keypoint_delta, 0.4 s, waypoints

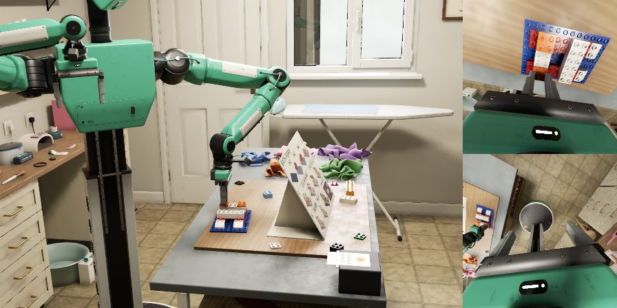R -444 256 1522, 0 100 0, -92 0 -39, 110. L -49 685 1825, -1 100 0, -12 0 -99, 21. Base. Camera 1604, -1 27 96, 100 3 0

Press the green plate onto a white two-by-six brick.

R500500500 L500500500496500479502500521 B500500500
